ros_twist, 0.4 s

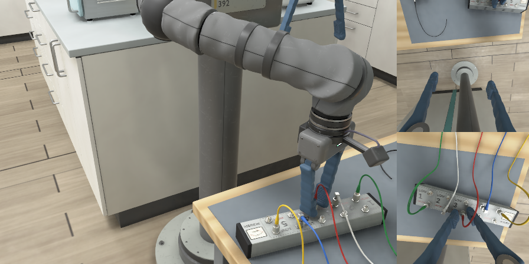R 687 -176 53, 0 0 -100, 28 -96 0, 20. L 416 2 262, 0 0 -100, -24 -97 0, 124. Camera 1103 -607 546, -77 37 -52, 43 90 -1

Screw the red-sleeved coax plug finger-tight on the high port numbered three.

right_twist: {linear: {x: 0.000, y: 0.000, z: 0.000}, angular: {x: 0.00, y: 0.00, z: 0.49}}
right_gripper: {position: 0.000}
left_twist: {linear: {x: 0.000, y: 0.000, z: 0.000}, angular: {x: 0.00, y: 0.00, z: 0.00}}
left_gripper: {position: 0.124}
